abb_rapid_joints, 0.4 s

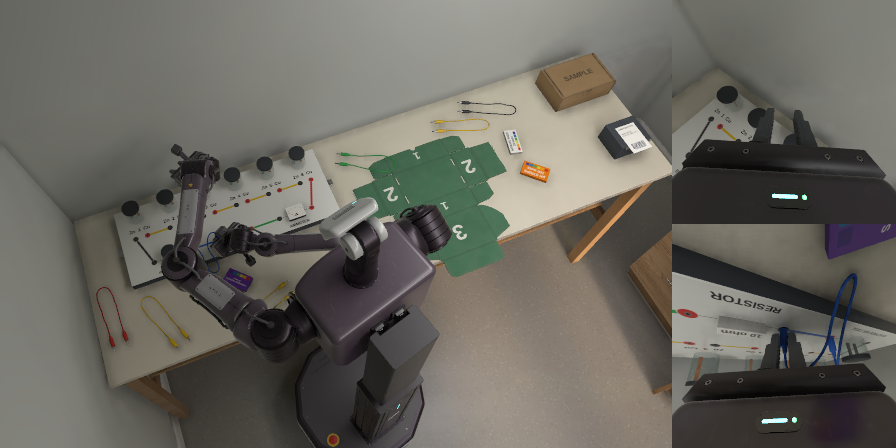R joints 31 -9 -59 66 13 -60 34, 582 157 915, 62 17 -76, -26 97 0, 11. L joints 81 19 -84 60 -51 -48 -51, 774 151 1093, 73 24 -64, 31 -95 0, 27. Torso joints 839. Base. Camera -300 334 2612, 37 -27 -89, -60 -80 0
T_ROB_R: MoveAbsJ [30.8,-8.6,-58.8,65.7,13.3,-59.6,34.2], vmax, fine, tool0;
T_ROB_R: g_MoveTo 10.9;
T_ROB_L: MoveAbsJ [81.3,19.4,-83.7,60.1,-51.4,-48.0,-51.1], vmax, fine, tool0;
T_ROB_L: g_MoveTo 27.4;
Set_torso [839.0];
Set_base [0.0,0.0,0.0];

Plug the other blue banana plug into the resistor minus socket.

T_ROB_R: MoveAbsJ [30.8,-8.6,-58.8,65.7,13.2,-59.7,34.2], vmax, fine, tool0;
T_ROB_R: g_MoveTo 25.9;
T_ROB_L: MoveAbsJ [81.3,19.4,-83.7,59.9,-51.2,-47.9,-51.2], vmax, fine, tool0;
Set_base [-0.1,-0.1,0.0];
